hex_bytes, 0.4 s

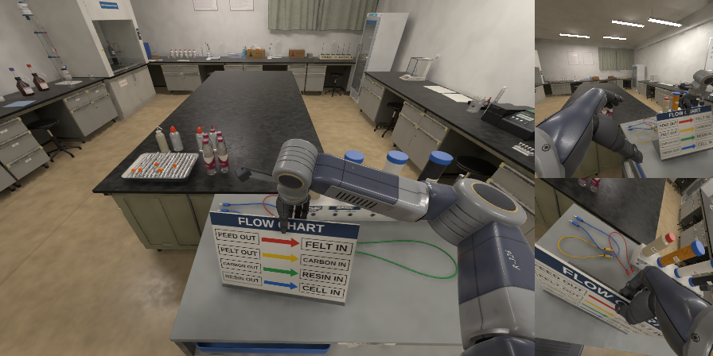R 45 428 349, -5 97 -25, 19 26 95, 1, tips 15 32 124, 21 50 125, 5 47 123, -12 46 122, -28 49 109. L -440 254 144, 71 61 35, 0 50 -86, 96, tips 15 12 123, 21 -106 124, 4 -106 125, -13 -107 122, -28 -104 102. Base. Head 0 38. Camera 706, 0 62 79, 100 0 0

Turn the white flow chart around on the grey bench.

8626F669B80F7CE778FFF800800800800800800800800800800800800800800800800800800800800800000800800800800800800800800800800800800800800800800800800800800
